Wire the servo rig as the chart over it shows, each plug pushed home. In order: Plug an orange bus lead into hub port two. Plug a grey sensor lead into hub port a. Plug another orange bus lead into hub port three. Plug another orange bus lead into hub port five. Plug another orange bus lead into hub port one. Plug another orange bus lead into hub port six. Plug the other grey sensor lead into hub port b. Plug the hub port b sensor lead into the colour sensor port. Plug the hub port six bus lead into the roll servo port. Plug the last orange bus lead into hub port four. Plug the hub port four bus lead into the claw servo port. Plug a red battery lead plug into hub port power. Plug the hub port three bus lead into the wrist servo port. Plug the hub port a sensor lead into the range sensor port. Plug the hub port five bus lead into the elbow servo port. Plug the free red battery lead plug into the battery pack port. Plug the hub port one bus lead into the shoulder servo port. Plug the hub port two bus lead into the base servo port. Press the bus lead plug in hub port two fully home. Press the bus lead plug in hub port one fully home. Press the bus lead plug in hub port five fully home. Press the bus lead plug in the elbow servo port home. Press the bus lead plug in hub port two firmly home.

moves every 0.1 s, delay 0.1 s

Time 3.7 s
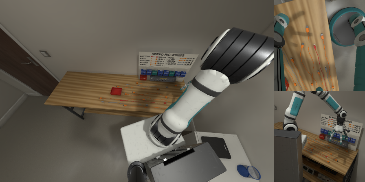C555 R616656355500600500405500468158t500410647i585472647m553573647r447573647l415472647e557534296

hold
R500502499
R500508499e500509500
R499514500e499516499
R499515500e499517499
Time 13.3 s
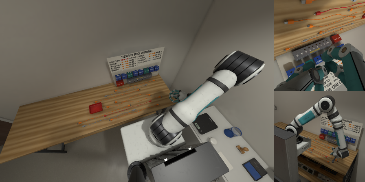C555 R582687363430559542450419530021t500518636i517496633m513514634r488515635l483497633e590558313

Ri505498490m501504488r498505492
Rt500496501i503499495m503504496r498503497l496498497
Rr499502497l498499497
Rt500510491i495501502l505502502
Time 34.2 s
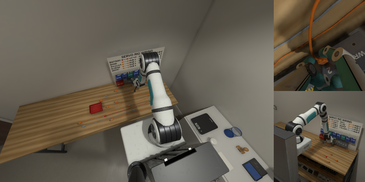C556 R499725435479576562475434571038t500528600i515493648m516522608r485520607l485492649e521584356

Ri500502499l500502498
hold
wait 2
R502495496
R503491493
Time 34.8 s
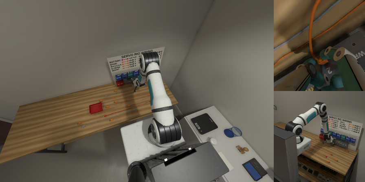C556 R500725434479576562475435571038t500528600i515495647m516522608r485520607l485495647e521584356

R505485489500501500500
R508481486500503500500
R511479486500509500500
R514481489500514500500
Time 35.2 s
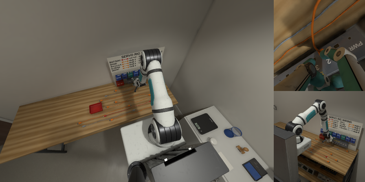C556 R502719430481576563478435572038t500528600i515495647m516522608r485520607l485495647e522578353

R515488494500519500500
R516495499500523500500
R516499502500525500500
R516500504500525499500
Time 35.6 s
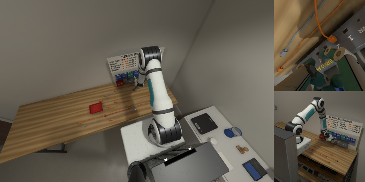C556 R509714428499576566500434576038t500528600i515495647m516522608r485520607l485495647e519573350

R516501504500526499500
R516501504500526500500
R517502505500526500500
R518502505500527499500
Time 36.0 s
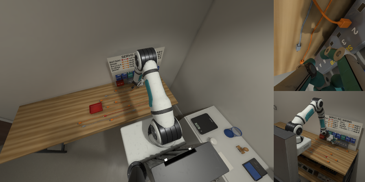C556 R516715430523576561527435570038t500528600i515495647m516522608r485520607l485495647e515575350

R518501506500529499500
R519501506500530500500
R520502506500530500500
R520504505500529500500
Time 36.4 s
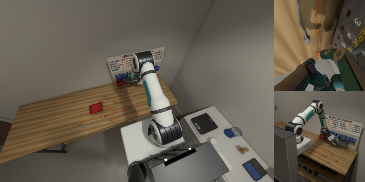C556 R525716433547575546554434553038t500528600i515495647m516522608r485520607l485495647e512581352

R518505505500527500500
R514507504500522500500
R511509503500516500500
R507509501500510500500
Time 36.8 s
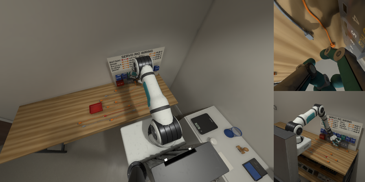C556 R531719434560576526569434531038t500528600i515495647m516522608r485520607l485495647e512591356

R504508500
hold
R501501499
hold
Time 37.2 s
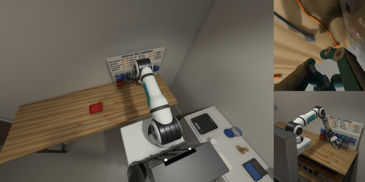C556 R533722435562576523571434527038t500528600i515495647m516522608r485520607l485495647e513596357

hold
R501503500500501500500
R501506500
R501510499500501500500
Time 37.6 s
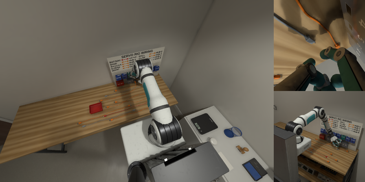C556 R533723435562576522571434526038t500528600i515495647m516522608r485520607l485495647e513597358

R501513499501501500500
R502517499
R501516500500501500500
R501514499
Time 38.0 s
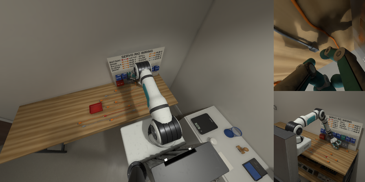C556 R533729435562575522571434525038t500528600i515495647m516522608r485520607l485495647e512602359

R501510499
R501507499
R501505499
hold
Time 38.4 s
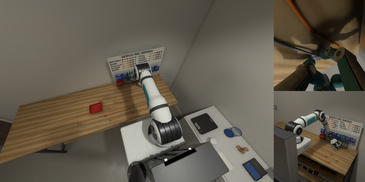C555 R533733435561576522572435525038t500528600i515495647m516522608r485520607l485495647e512606360

hold
R502502499
hold
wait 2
R501502498
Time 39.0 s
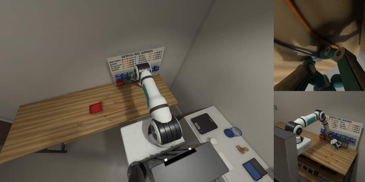C556 R533733435560577522573436525038t500528600i515495647m516522608r485520607l485495647e513606360

R501503498
hold
R501503498
Rl499500500
hold
Ri501499500l499499501
Rl506501500
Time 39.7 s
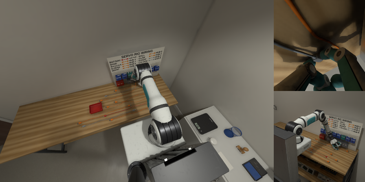C555 R532734435559578522574437525038t500528600i515496647m516522608r485520607l485496646e513606360

Ri493502498l511503494
Ri489503494l508502498
Ri488504493l512504492
Ri488503493l512502492
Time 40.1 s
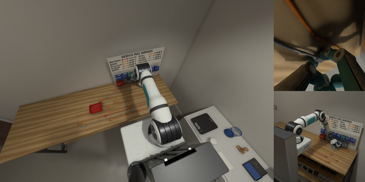C555 R532734435559578522574437525038t500528600i513497646m516522608r485520607l489498646e513606360

Ri490502495
Ri490500495l512500493
Ri489500494
Rl511499494
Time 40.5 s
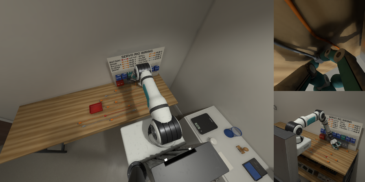C555 R532734435559578522574437525038t500528600i513498646m516522608r485520607l490499644e513606360

hold
hold
R501499498
R501494498
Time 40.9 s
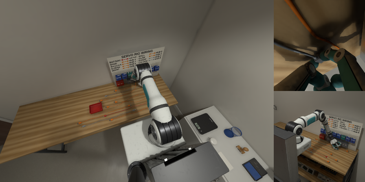C555 R532734435559578522574437525038t500528600i513497646m516522608r485520607l490498644e513606360

R502485499500499496500
R502477499500497497500
R503472499500492498500
R505474499500487499500
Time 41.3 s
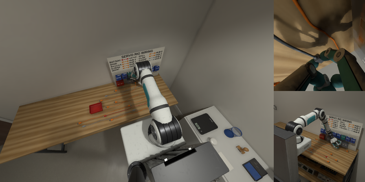C556 R533727435561576524571435527038t500528600i513497646m516522608r485520607l490498644e513601359

R508481500500480499500
R509489501500474499500
R509495500500472500500
R509497500500473500500
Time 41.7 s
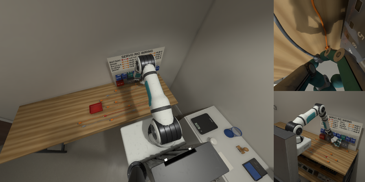C556 R535720436551575542557434548038t500528600i513497646m516522608r485520607l490498644e516588356

R509499500500475500500
R508499500500476501500
R507498500500477501500
R507498500500479500500
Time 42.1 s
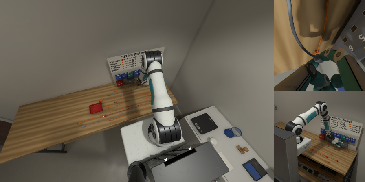C556 R538720436532575557537434566038t500528600i513497646m516522608r485520607l490498644e524582355

R507498501500480500500
R507498501500480500500
R507498501500480500500
R506499501500480500500
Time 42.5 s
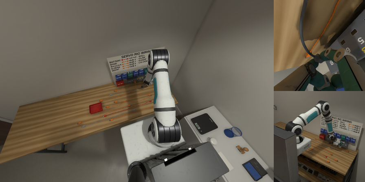C556 R540719437515575564516434574038t500528600i513497646m516522608r485520607l490498644e532579355

R506498501500480501500
R506498502500480501500
R506500503500480500500
R505502505500481500500
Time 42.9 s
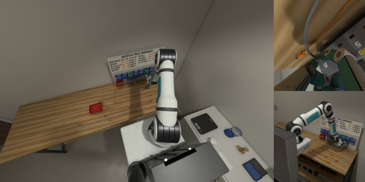C556 R542719438496576565494435575038t500528600i513497646m516522608r485520607l490498644e541579355

R503505507500482500500
R501510510500485500500
R498514513500490501500
R496514513500495501500
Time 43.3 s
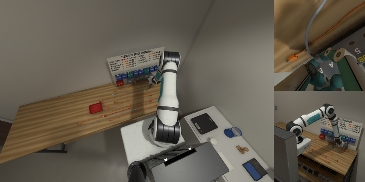C556 R543723442481576562477435572038t500528600i513497646m516522608r485520607l490498644e548583356

R496511511
R497507507
R498503503
R499500501
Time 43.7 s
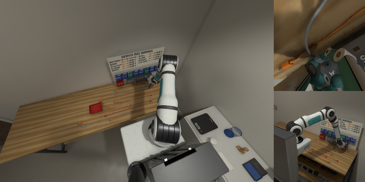C556 R541727447479576562476435572038t500528600i513497646m516522608r485520607l490498644e548590359

hold
hold
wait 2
R500499498
R499499498
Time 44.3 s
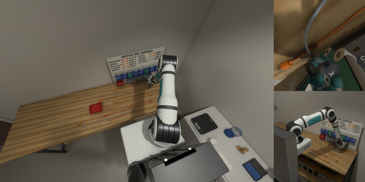C556 R541728447479576562476435572038t500528600i513497646m516522608r485520607l490498644e548591359

hold
hold
hold
R501498499501499500500
R501496500
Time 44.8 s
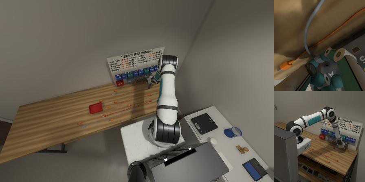C556 R541728447479576562476435572038t500528600i513497646m516522608r485520607l490498644e548591359

R501495501500498500500
R500494502500498500500
R500494504501498500500
R500495505
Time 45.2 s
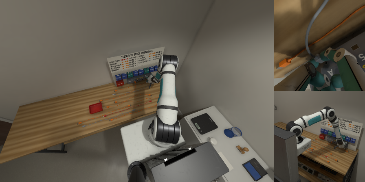C556 R541726447477575562474434571038t500528600i513497646m516522608r485520607l490498644e548590359

R499497504501499501500
R498499504
hold
R499499502
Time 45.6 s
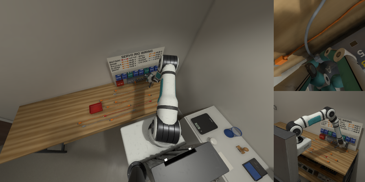C556 R541725450476575562473433570038t500528600i513497646m516522608r485520607l490498644e548591359

R500498501501500500500
hold
hold
hold
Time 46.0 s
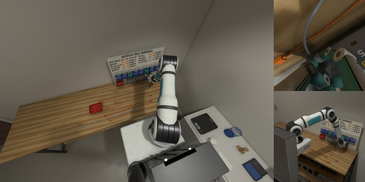C556 R540725450476574563473433569038t500528600i514496646m516522608r485520607l491497644e548591359

hold
R499498501501500500500
R498498503502500501500
R498497503502500501500
R499497503502500501500
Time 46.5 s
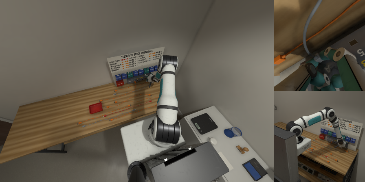C556 R540725451475573563473432568038t500528600i514496646m516522608r485520607l491497644e548591359

R499498502
R500499502501500500500
hold
hold
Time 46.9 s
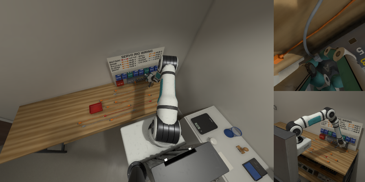C556 R540724452475572564474431567038t500528600i514495646m516522608r485520607l491496644e548592359

hold
Ri506498500l494498500
hold
Ri506498500
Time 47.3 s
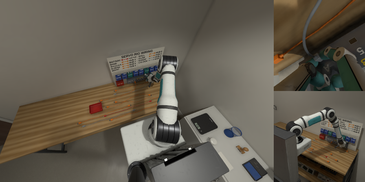C556 R540724452475572565474431567038t500528600i514494646m516522608r485520607l490496644e548592359

Ri506498500l494498500
Ri502500500
Rl498499500
Ri499501500
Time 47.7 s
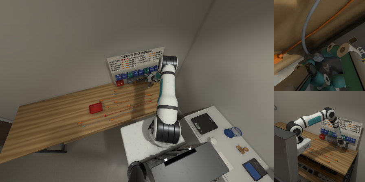C556 R540724452475572565474430567038t500528600i521492646m516522608r485520607l484493644e548592359

hold
Ri499500500
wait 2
R500499496
R501499493498501499500
R502500490497502499500l500501500
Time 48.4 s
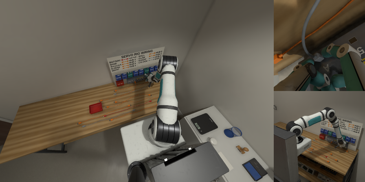C556 R540724452475572565474430567038t500528600i520493646m516522608r485520607l483493644e548592359

R502501489497502499500l501501501
R502501489498502499500i499501501l502502501
R501500492498501499500
R501500495l501501501
